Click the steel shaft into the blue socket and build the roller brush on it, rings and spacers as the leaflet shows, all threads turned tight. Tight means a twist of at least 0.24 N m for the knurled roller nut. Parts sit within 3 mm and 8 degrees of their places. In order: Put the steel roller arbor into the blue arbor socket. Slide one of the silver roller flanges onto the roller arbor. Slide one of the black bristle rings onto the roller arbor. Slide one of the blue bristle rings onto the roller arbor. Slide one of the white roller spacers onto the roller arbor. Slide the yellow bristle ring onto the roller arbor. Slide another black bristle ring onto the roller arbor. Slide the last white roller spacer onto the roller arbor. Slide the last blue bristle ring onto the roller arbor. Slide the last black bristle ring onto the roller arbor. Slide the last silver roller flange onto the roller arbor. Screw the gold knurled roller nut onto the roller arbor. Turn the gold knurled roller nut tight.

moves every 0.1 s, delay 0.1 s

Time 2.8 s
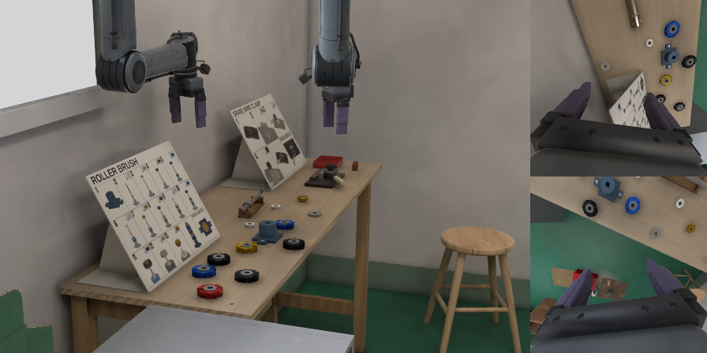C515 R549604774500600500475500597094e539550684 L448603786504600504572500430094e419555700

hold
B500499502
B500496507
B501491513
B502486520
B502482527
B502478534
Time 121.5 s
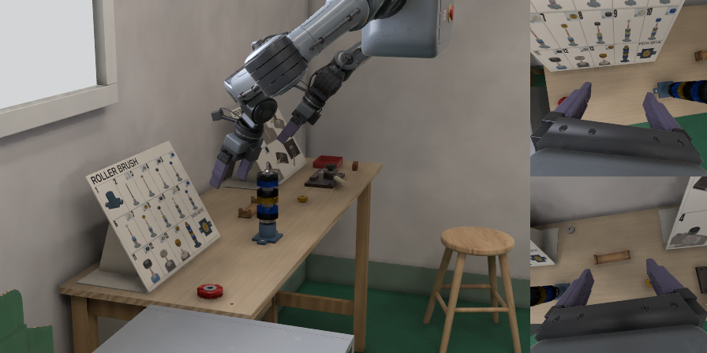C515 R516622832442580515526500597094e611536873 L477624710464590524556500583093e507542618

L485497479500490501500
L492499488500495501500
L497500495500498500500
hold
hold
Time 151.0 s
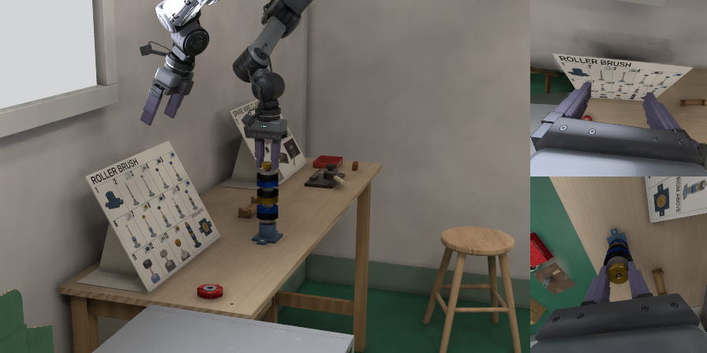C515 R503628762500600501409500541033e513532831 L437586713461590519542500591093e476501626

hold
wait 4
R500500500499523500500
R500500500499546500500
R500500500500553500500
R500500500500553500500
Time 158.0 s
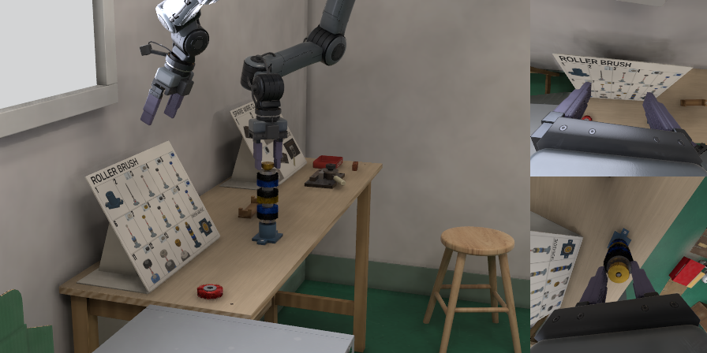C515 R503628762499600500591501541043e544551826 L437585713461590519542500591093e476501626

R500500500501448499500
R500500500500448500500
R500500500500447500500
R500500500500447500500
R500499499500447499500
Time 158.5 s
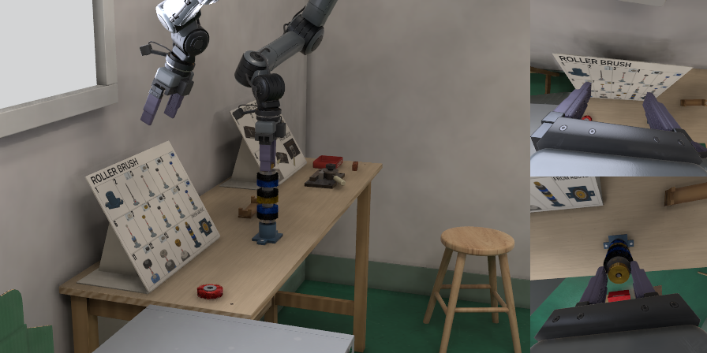C515 R503628762499600501513499599043e529543831 L437586713461590519542500591093e476501626

R500499500500448499500
R500500500500448500460e480486501
R500500500500447500460
R500500499500451499460
R499500500500470499500
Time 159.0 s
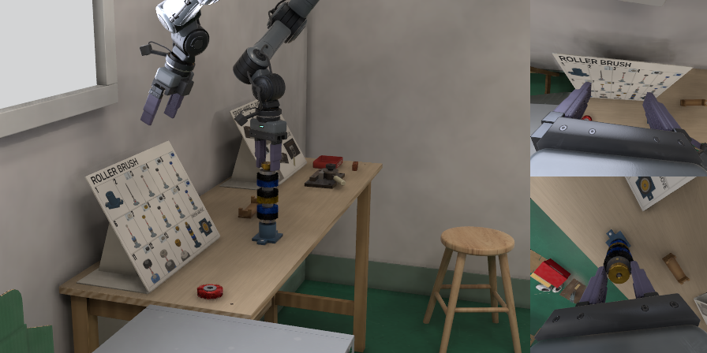C515 R503628762499600501423499563043e516535832 L437586713461590519542500591093e476501626

R500500501500490500462
hold
hold
R500500500500500500500
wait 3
R500500500500523500500
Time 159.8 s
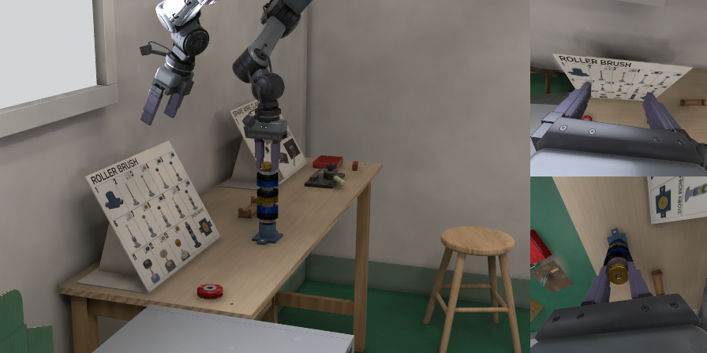C515 R503628762500600501408499540033e513532831 L437585713461590519542500591093e476501626

R500500500499545500500
R501500500499552500500
R501500500500553500500
R501500500500553500500
R501500500500553500500e526517498
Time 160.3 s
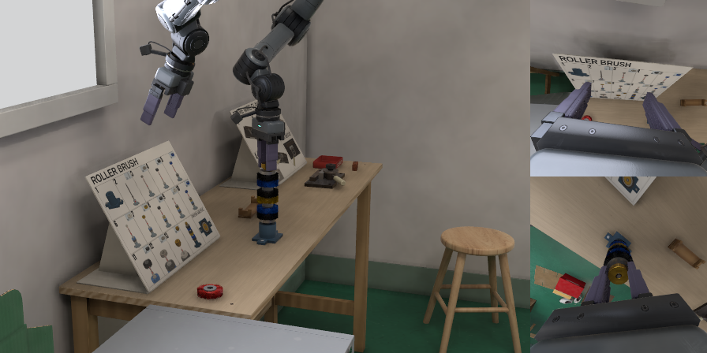C515 R503628762499600500461499592033e522539832 L437585713461590519542500591093e476501626

R501500499499553500500
R501500499499553500500
R501500499499553500500
R501500499499553500500
R501500499499553500500
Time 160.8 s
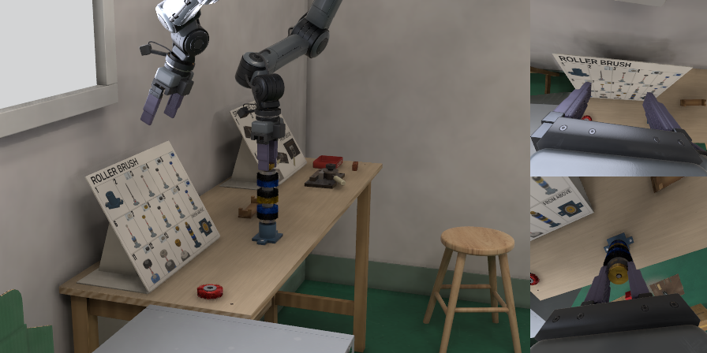C515 R503628762500600501558500582033e535547829 L437585713461590519542500591093e476501626

R501500498499553500500
R500500498500553500500
R500500498500553500500
R500500498499553500500
R500500498499553500500
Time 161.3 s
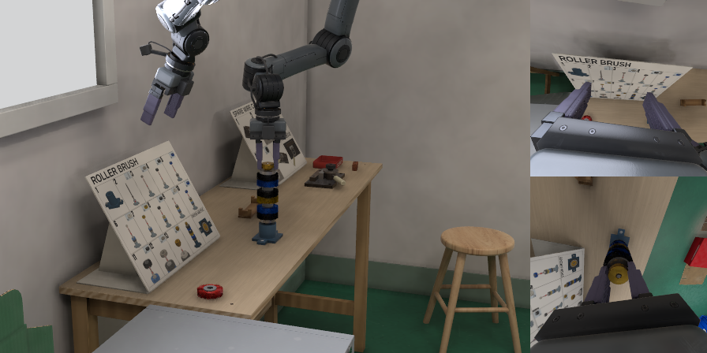C515 R503628762500600501600500493033e551554822 L437585713461590519542500591093e476501626

R500500498500553500500
R500500499500553500500
R499500499499553501500
R499500499499553501500
R499500499500553500500
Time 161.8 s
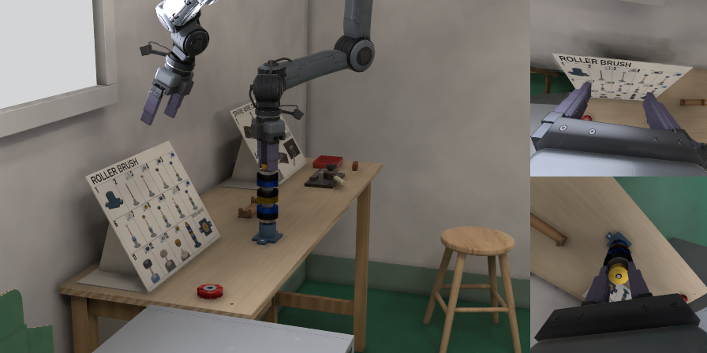C515 R503629762500600501537501407033e569556816 L437586713461590519542500591093e476501626

R499500499500553500500
R499500499499553501500
R499500500499552501500
R499500500500552501500
R499500500500553501500
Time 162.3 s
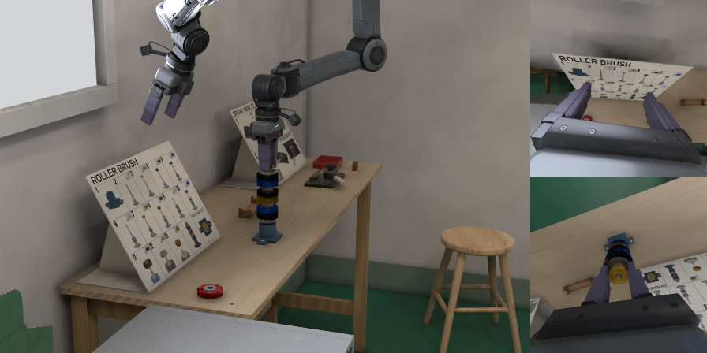C515 R503629762500600500448500414033e574556814 L437586713461590519542500591093e476501626

R499500500500553501500
R499500500500552500500
R500500500499552500500
R500500500500553501500
R500500500501553501500
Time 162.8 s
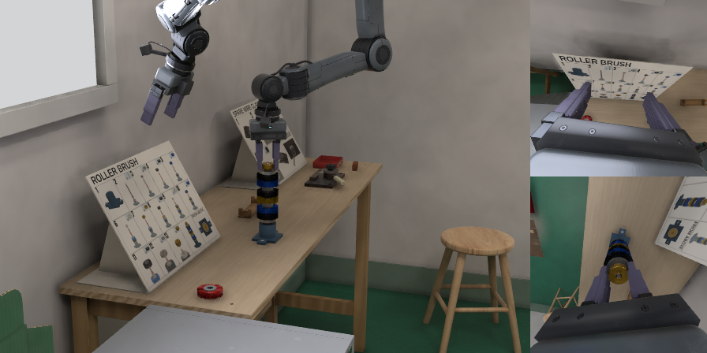C515 R503629762500600500400500500033e577556810 L437586713461590519542500591093e476501626

R500500500500552500510e499500494
R500500500500552500500
R500500500500549500500
R500500500500530500500
R500500500500510500500
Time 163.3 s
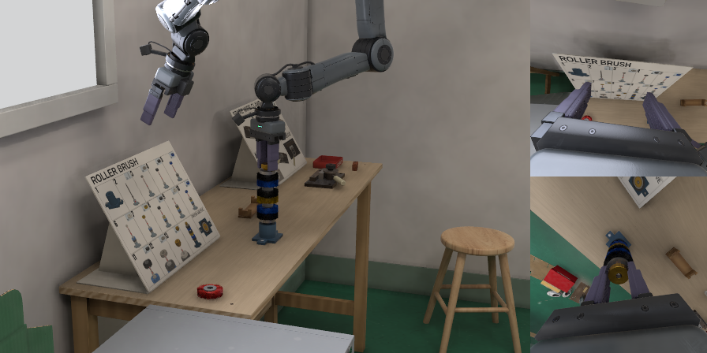C515 R503629762500600500446500584039e577556805 L437585713461590519542500591093e476501626

hold
hold
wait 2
R500500500500477500500
R500500500500454500500
R500500501500447500500
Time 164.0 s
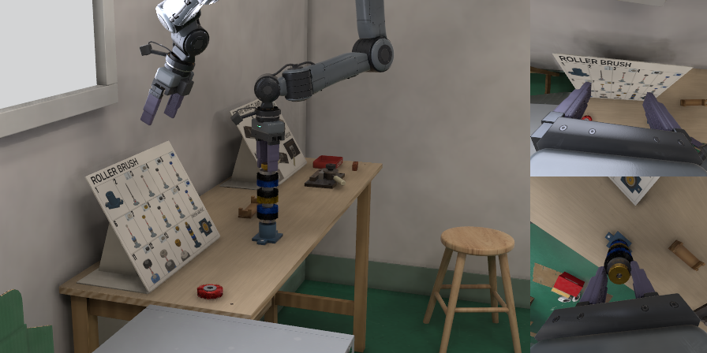C515 R503629762500600500441500581043e577556805 L437585713461590519542500591093e476501626

R500500500500447500500
R500500500500448500500
R500500500500448500500
R500500500500447500500
R500500500499447499500
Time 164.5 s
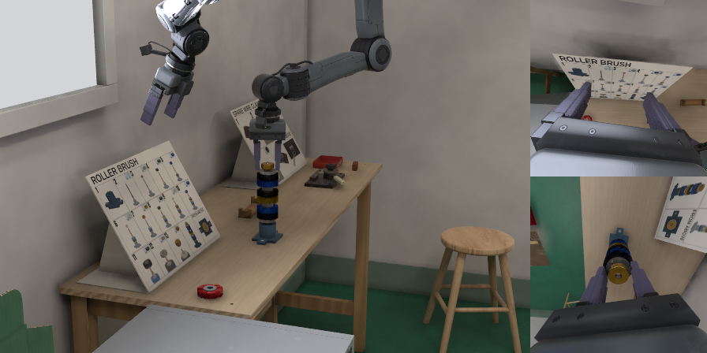C515 R503629762500600501400500492043e577556811 L437585713461590519542500591093e476501626

R500499500499448499500
R501500499500448500500
R500500500500447500500
R500500500500447499500e488501503
R500500500500448500500
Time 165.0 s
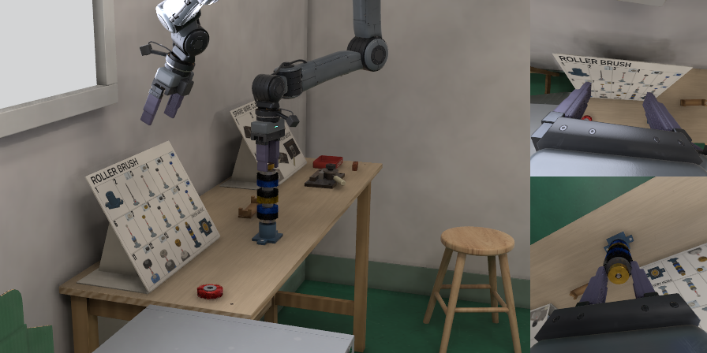C515 R503629762500600500455500411043e574556814 L437585713461590519542500591093e476501626

R499500500500448500500
R500500500500447499500
R500500499500447499500
R500500500500448499500
R500500500500448500500
